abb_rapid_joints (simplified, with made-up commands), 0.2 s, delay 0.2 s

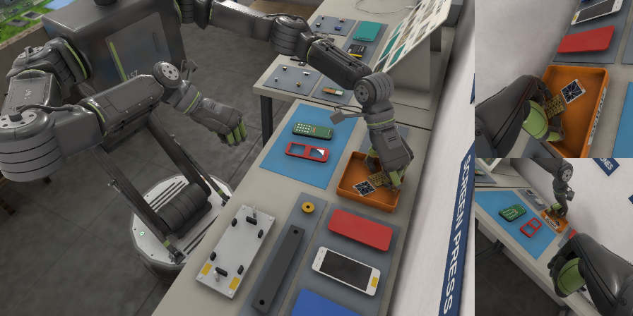R joints 101 30 -104 133 -137 71 -90, 401 -3 93, 16 8 -98, 89 43 18, 0, tips 21 44 81, 17 48 124, 6 44 75, -10 40 66, -23 39 60. L joints 76 20 -72 42 78 -51 -11, 708 166 1, 1 0 -100, -88 48 -1, 25, tips 16 -19 106, 16 -74 107, 6 -43 74, -10 -40 66, -22 -40 59. Torso joints 373. Base. Camera 822 -403 655, -49 47 -73, 76 65 -9
T_ROB_R: MoveAbsJ [101.2,29.9,-104.1,133.0,-137.4,71.0,-90.0], v10, fine, tool0;
T_ROB_R: g_MoveTo 0.0;
T_ROB_R: Set_thumb [21.1,43.9,80.6];
T_ROB_R: Set_index [17.2,47.7,124.5];
T_ROB_R: Set_middle [6.3,43.5,74.7];
T_ROB_R: Set_ring [-10.2,40.4,66.4];
T_ROB_R: Set_little [-22.6,39.1,59.9];
T_ROB_L: MoveAbsJ [75.7,20.1,-72.0,41.7,78.1,-51.3,-11.4], v10, fine, tool0;
T_ROB_L: g_MoveTo 24.5;
T_ROB_L: Set_thumb [16.0,-19.4,106.0];
T_ROB_L: Set_index [16.4,-74.5,107.3];
T_ROB_L: Set_middle [6.3,-43.3,73.7];
T_ROB_L: Set_ring [-9.5,-40.3,66.3];
T_ROB_L: Set_little [-21.6,-39.6,59.0];
Set_torso [372.8];
Set_base [0.0,0.0,0.0];

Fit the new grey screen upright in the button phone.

T_ROB_R: MoveAbsJ [101.2,29.8,-104.1,133.0,-137.5,71.1,-90.0], v10, fine, tool0;
T_ROB_R: Set_thumb [21.5,43.7,80.3];
T_ROB_R: Set_index [16.8,47.7,124.8];
T_ROB_R: Set_middle [6.2,43.6,74.7];
T_ROB_R: Set_ring [-10.2,40.4,66.3];
T_ROB_L: MoveAbsJ [78.0,22.1,-73.1,45.1,78.1,-53.4,-8.1], v150, fine, tool0;
T_ROB_L: g_MoveTo 32.8;
T_ROB_L: Set_thumb [15.0,-12.9,109.5];
T_ROB_L: Set_index [15.4,-80.5,110.8];
T_ROB_L: Set_middle [6.4,-43.3,73.8];
T_ROB_L: Set_ring [-9.5,-40.2,65.7];
T_ROB_L: Set_little [-21.4,-39.7,59.1];
Set_base [-0.1,0.0,0.0];
